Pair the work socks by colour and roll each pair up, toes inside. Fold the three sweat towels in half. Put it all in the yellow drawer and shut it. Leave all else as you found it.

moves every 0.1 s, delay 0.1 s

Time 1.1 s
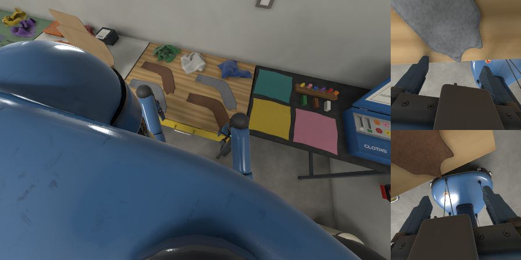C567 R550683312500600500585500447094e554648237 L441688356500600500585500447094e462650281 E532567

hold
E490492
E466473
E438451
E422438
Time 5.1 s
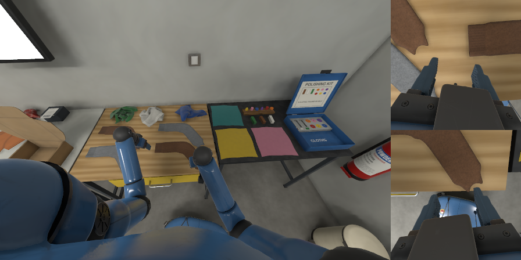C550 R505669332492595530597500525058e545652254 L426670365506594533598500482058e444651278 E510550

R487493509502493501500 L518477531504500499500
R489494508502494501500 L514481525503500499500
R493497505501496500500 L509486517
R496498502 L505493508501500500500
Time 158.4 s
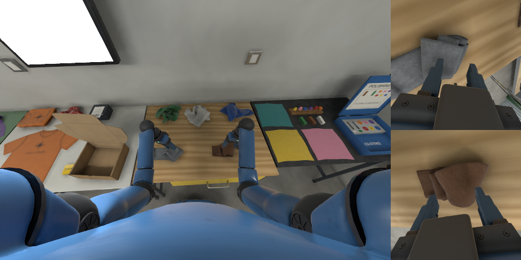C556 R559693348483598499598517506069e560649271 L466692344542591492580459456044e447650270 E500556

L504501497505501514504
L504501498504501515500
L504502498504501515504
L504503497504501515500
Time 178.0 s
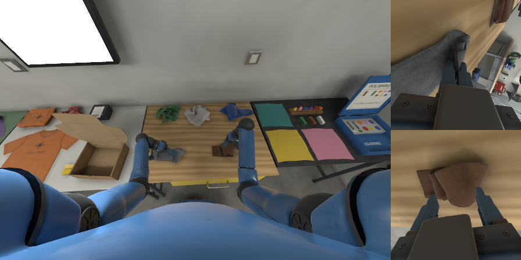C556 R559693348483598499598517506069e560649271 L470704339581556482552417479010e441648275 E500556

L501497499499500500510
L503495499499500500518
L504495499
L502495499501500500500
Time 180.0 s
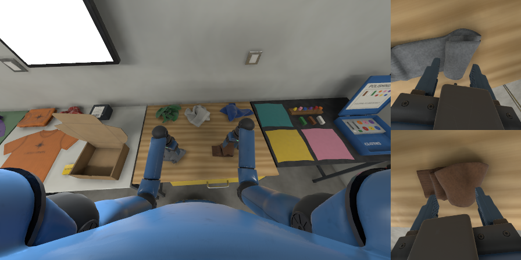C556 R559693348483598499598517506069e560649271 L470694339510599502591491460056e451652260 E500556

L506502498503501516500
L506502497502501516500
L505501498502501513500
L504500499502501508500
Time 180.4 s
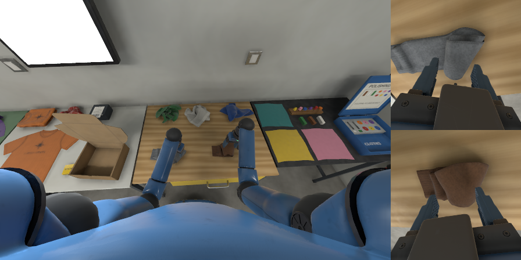C556 R559693348483598499598517506069e560649271 L473695338487599506590514459061e454652260 E500556

L502500499501500504500
hold
hold
L502502499501501502500
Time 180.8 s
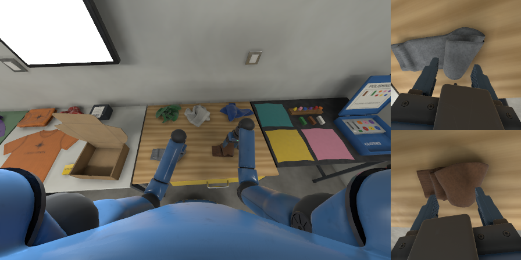C556 R559693348483598499598517506069e560649271 L473695338483598507589518459061e455652260 E500556

L504504497503503505500
L506506496504504509500
L506507496505505511500
L504508497506505512500
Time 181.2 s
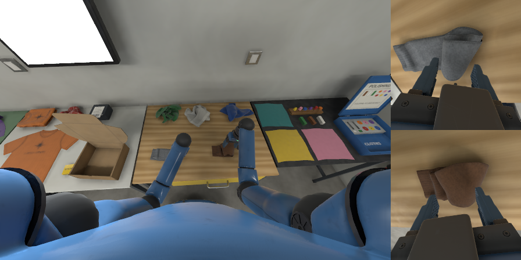C556 R559693348483598499598517506069e560649271 L475697336472595514584531456061e455652258 E500556

L502509498506505511500
L500510500504503507500
L498510501502501503500
L497511502
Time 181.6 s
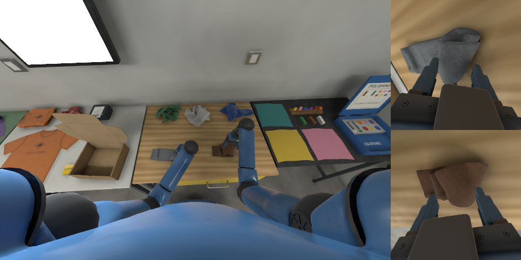C556 R559693348483598499598517506069e560649271 L476701336462590522578543454061e455653256 E500556

L495511502
L495508502500500500500
L496505502
L497502502
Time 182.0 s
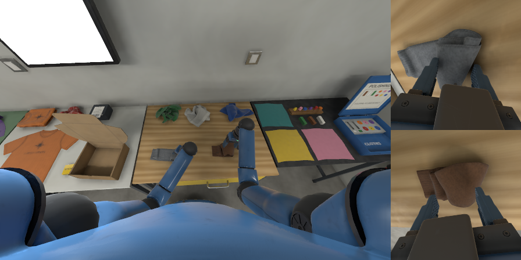C556 R559693348483598499598517506069e560649271 L474705337462590522577544454061e455653256 E500556

hold
L500500500
hold
L500500500500500500489
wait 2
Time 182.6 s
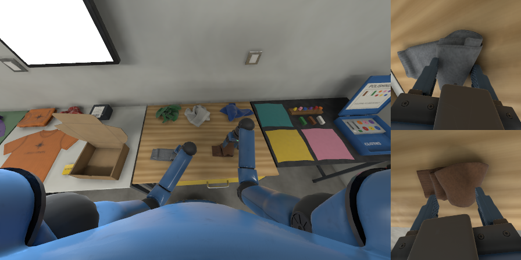C556 R559693348483598499598517506069e560649271 L473706337462590522577544454061e455653256 E500556

hold
hold
hold
L500500499500500500490
hold
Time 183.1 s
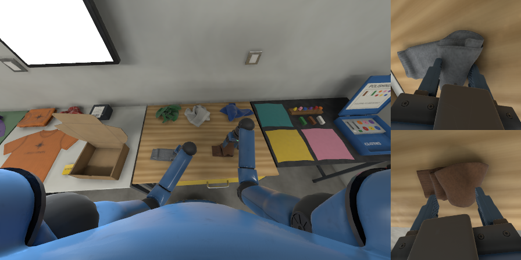C556 R559693348483598499598517506069e560649271 L473706338462590522577544454050e455653256 E500556

hold
hold
L500499500500500500490
hold
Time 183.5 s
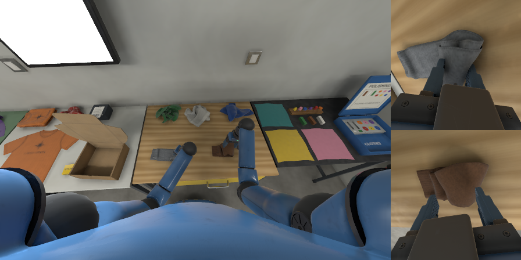C556 R559693348483598499598517506069e560649271 L473706337462590522577544454033e455653256 E500556

hold
L500500500
L500500500500500500490
hold
L500500500
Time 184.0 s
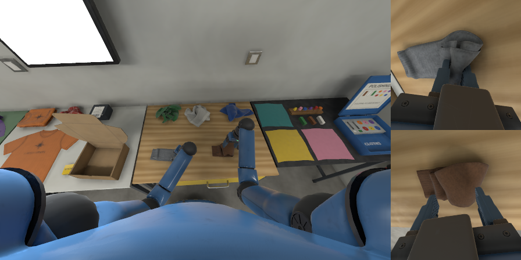C556 R559693348483598499598517506069e560649271 L473706337462590522577544454021e455653256 E500556

hold
L500500500500500500490
hold
L500500500500500500494
hold
L500500500500500500493
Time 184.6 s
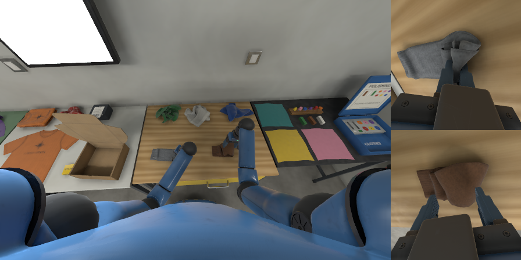C556 R559693348483598499598517506069e560649271 L473706338462590522577544454013e455653256 E500556

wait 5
L499497500498500497500
L499494500497500494500
L498491500495499490500
L498489500493499486500
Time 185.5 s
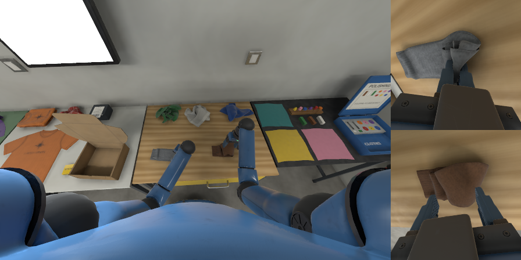C556 R559693348483598499598517506069e560649271 L473704338466592520579539453013e454653256 E500556

L497489501493499485500
L497490501493499485500
L496493501493498485500
L495496501493497485500
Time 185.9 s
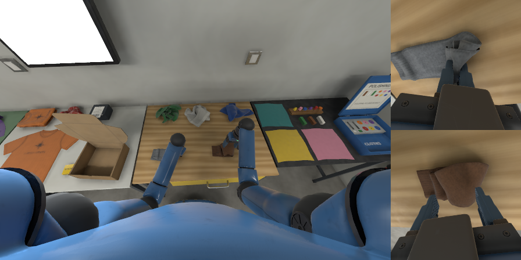C556 R559693348483598499598517506069e560649271 L472700338487599509586516452013e453652258 E500556

L495497501494496485500
L494497501494495485500
L493498501494494485500
L492498501494494486500
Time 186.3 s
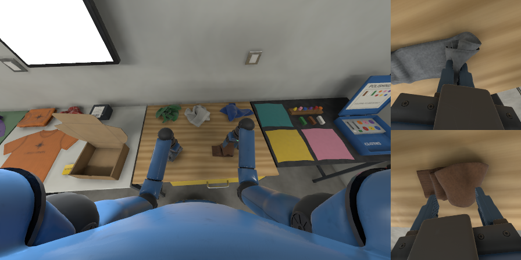C556 R559693348483598499598517506069e560649271 L470698338510599499590491456013e451652261 E500556

L492498501494495486500
L492498502495494485500
L493498501495493485500
L493499501496493486500
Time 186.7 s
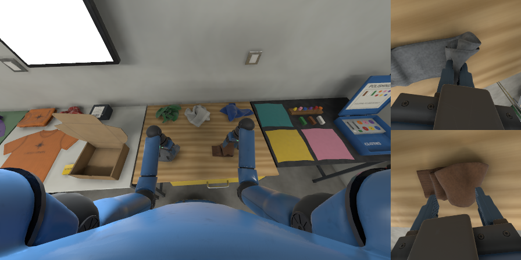C556 R559693348483598499598517506069e560649271 L466698339535593492588464468012e448651264 E500556

L492500501497493486500
L492501501497492485500
L492502501497492486500
L492503501497492486500
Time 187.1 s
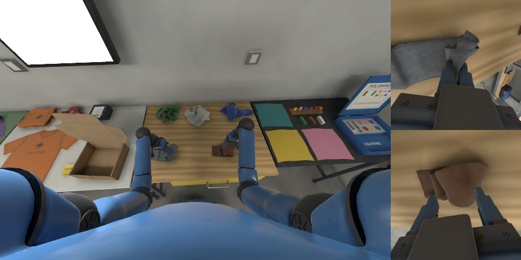C556 R559693348483598499598517506069e560649271 L463698340553584492582446478012e445651265 E500556

L492504502498491486500
L492506502498491486500
L492507501498492486500
L493508501498493486500
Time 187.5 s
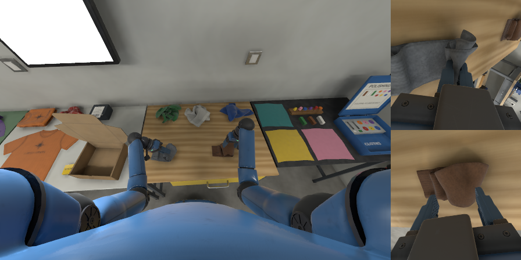C556 R559693348483598499598517506069e560649271 L459700340571570498570429491012e442651266 E500556

L495507501499494488500
L497505500500496492500
hold
L500501500500500499500
